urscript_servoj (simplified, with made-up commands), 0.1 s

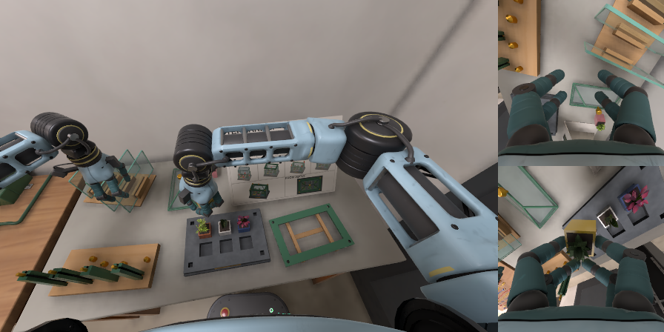R joints 87 3 -92 95 -95 80 38, 367 119 188, 2 16 -99, -57 -81 -14, 33, tips 19 -25 130, 19 25 131, -19 9 127, -19 -9 127. L joints 68 76 -72 105 -96 88 44, 444 379 170, 0 0 -100, 96 28 0, 46, tips 19 31 132, 19 -31 131, -19 -30 131, -19 30 131. Torso joints 762. Base. Head -3 51. Camera 130 -1 637, 63 -3 -77, -5 -100 0
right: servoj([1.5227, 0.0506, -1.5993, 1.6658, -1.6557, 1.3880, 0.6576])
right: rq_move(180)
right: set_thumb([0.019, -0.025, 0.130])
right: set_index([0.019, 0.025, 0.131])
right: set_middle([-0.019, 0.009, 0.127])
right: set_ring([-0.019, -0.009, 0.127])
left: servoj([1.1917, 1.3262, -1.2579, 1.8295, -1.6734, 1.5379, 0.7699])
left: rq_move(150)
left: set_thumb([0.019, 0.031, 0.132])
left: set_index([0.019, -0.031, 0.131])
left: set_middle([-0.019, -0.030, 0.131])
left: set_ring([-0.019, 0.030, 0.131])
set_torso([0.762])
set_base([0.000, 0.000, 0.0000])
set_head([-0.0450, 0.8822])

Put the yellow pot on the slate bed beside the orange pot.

right: servoj([1.5122, 0.0513, -1.5879, 1.7374, -1.6143, 1.3929, 0.4449])
right: rq_move(214)
right: set_thumb([0.019, -0.016, 0.128])
right: set_index([0.019, 0.009, 0.126])
right: set_middle([-0.019, 0.011, 0.127])
right: set_ring([-0.019, -0.011, 0.127])
left: rq_move(151)
left: set_thumb([0.019, 0.032, 0.132])
